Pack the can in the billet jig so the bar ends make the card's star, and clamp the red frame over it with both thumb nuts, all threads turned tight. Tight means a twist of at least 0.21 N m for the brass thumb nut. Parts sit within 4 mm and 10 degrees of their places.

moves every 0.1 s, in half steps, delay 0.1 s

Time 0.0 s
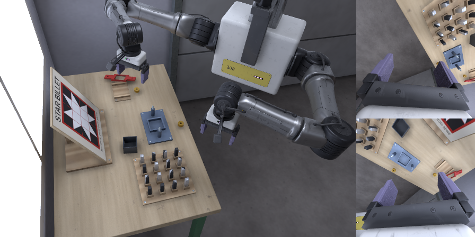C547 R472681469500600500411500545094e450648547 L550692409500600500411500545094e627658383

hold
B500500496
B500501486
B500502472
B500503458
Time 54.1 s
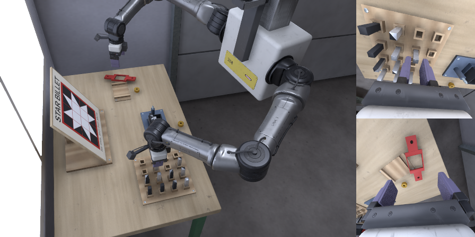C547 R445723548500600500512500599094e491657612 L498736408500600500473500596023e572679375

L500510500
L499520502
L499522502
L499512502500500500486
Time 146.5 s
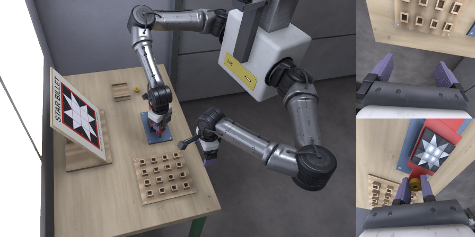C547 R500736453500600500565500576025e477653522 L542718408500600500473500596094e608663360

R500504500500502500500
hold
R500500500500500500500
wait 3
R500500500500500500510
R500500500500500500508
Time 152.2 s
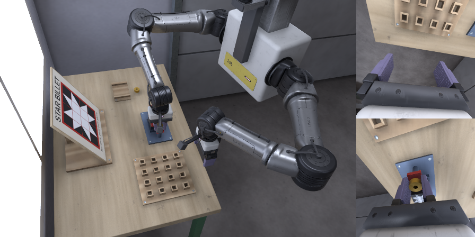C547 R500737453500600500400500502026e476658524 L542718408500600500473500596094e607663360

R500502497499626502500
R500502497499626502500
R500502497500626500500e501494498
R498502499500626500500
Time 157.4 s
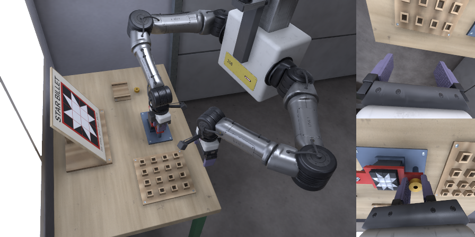C547 R500737453500600500527500404027e475660525 L542718408500600500473500596094e607663360

R500502500500626500500
R500502500500626500500e501492498
R500502500500626500500
R500502500500626500500e502496494
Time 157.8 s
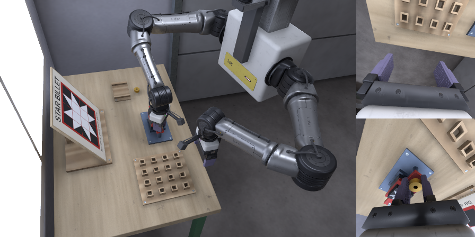C547 R500737453500600500442500419027e476659524 L542718408500600500473500596094e607663360

R500502500500626500500
R500502500500626500500e501492498
R500502500500626500500
R500502500500626500500
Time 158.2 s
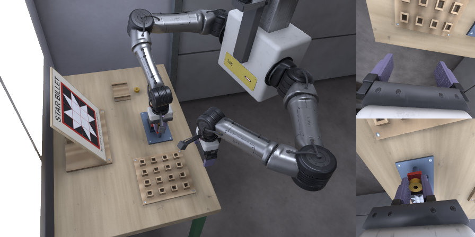C547 R500737453500600500400500495027e476658524 L542718408500600500473500596094e607663360

R500502500500628500500e501494498
R500502500500626500500
R500502500500626500500
R500502500500626500500e501492498
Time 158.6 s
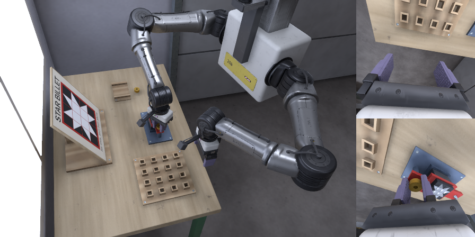C547 R500737453500600500426500567027e476657524 L542718408500600500473500596094e608663360

R500502500500628500500
R500502500500626500500
R500502500500626500500e501494498
R500502500500626500500
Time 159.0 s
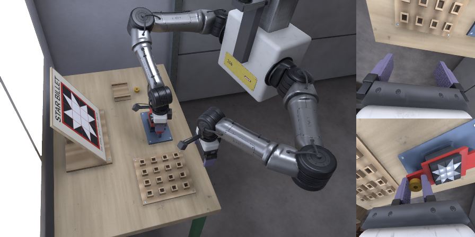C547 R500737453500600500517500598027e476655523 L542718408500600500473500596094e608663360

R500502500500618500510e503488497
R500502500500576500506
R500500500500530500500
hold
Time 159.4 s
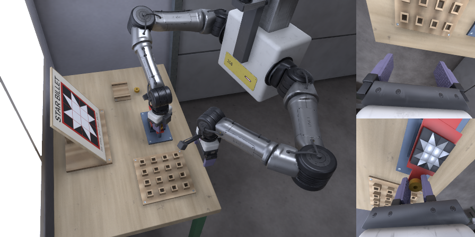C547 R500737453500600500567500574031e477654522 L542718408500600500473500596094e607663360

R500500500500500500500
hold
R500500500500492500500
R500500500500450500500
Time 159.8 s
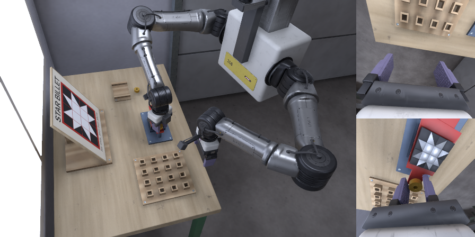C547 R500737453500600500566500575033e477654522 L542718408500600500473500596094e607663360

R500500500500404500500
R500500500500380500500e499506502
R500500500500374500500
R500500500500374500500e499506502
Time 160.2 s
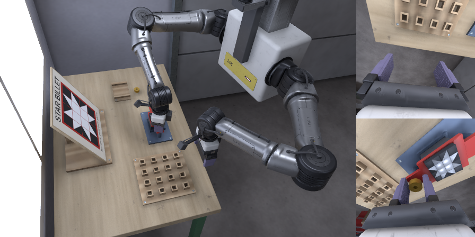C547 R500737453500600500507500600033e476656523 L542718408500600500473500596094e607663360

R500500500500374500500
R500500500500374500500e499506502
R500500500500374500500
R500500500500374500500e500502500
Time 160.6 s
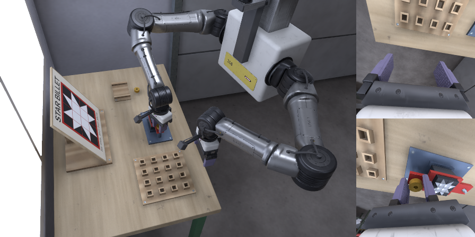C547 R500737453500600500420500559033e476657524 L542718408500600500473500596094e607663360

R500500500500374500500
R500500500500374500500e500500500
R500500500500374500500
R498500499500374500500
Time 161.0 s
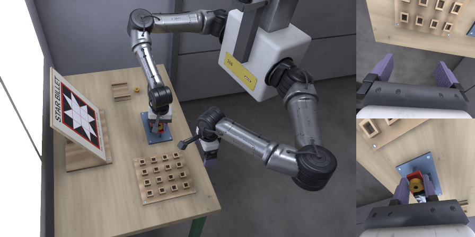C547 R500737453500600500403500474033e476658524 L542718408500600500473500596094e608663360

R500502500500374500500e499508502
R500500500500374500500
R500500500500374500500e500502500
R500500500500374500500
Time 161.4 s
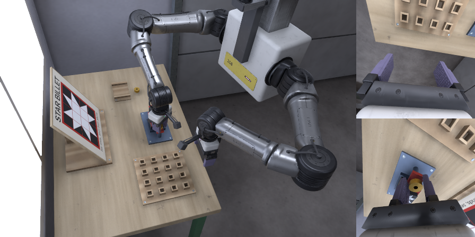C547 R500737453500600500460500408033e475659524 L542718408500600500473500596094e607663360

R500500500500374500500e500500500
R500500500500374500500
R500500500500374500500e500500500
R500500500500374500500
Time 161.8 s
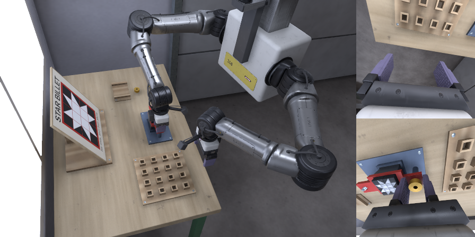C547 R500737453500600500537500407033e475660525 L542718408500600500473500596094e608663360

R500500500500374500500
R500500500500374500500e500502500
R500500500500382500489
R500500500500424500500
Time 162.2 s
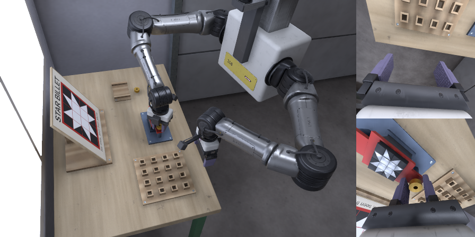C547 R500737453500600500598500480033e475661525 L542718408500600500473500596094e607663360

R500500500500470500500
hold
hold
hold
R500500500500508500494
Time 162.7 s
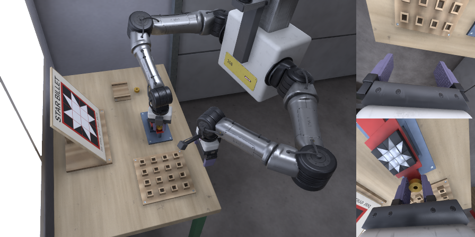C547 R500737453500600500600500493027e475661525 L542718408500600500473500596094e607663360

R500500500500550500500e500498500
R500500500500596500500
R500500500500620500500e501492498
R500500500500624500500
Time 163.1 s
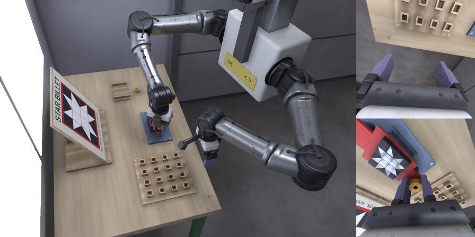C547 R500737453500600500587500450027e475661525 L542718408500600500473500596094e607663360

R500500500500626500500
R500500500500626500500e500496500
R500500500500626500500
R500500500500626500500e501490498
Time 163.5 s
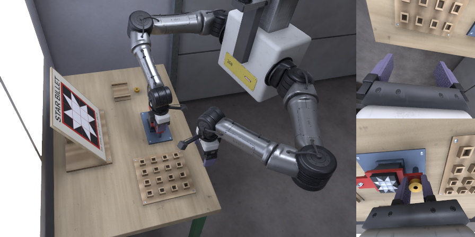C547 R500737453500600500516500401027e475660525 L542718408500600500473500596094e608663360

R500500500500626500500
R500500500500626500500
R500500500500626500500e500498500
R500500500500626500500
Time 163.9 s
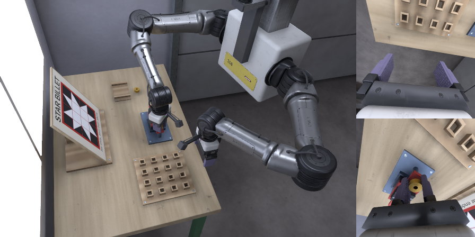C547 R500737453500600500433500426027e475659524 L542718408500600500473500596094e607663360

R500500500500626500500e501492498
R500500500500628500500
R500500500500626500500e504492493
R500500500500626500500
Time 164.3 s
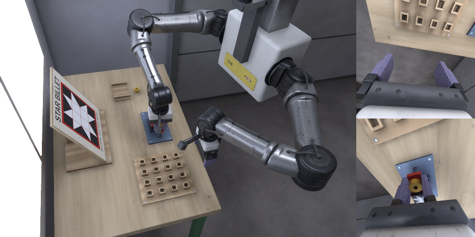C547 R500737453500600500400500507027e476658524 L542718408500600500473500596094e607663360

R500500500500626500500
R500500500500626500500e502496494
R500500500500626500500
R500500500500626500500e504492493
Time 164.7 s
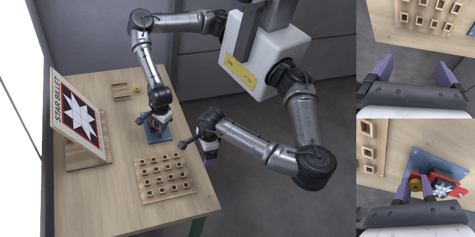C547 R500737453500600500434500575027e476657524 L542718408500600500473500596094e607663360

R500500500500628500500
R500500500500628500500e503488497
R500500500500626500500
R500500500500616500500
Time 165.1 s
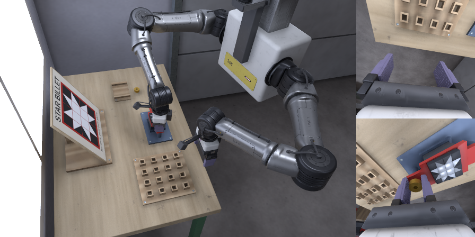C547 R500737453500600500518500598027e476656523 L542718408500600500473500596094e607663360

R500500500500576500500e501494498
R500500500500532500500
hold
hold
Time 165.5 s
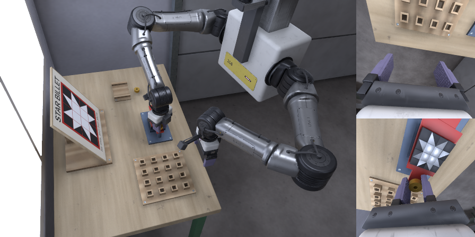C547 R500737453500600500568500574027e477655522 L542718408500600500473500596094e607663360

R500500500500500500510
R500500500500500500506
hold
hold
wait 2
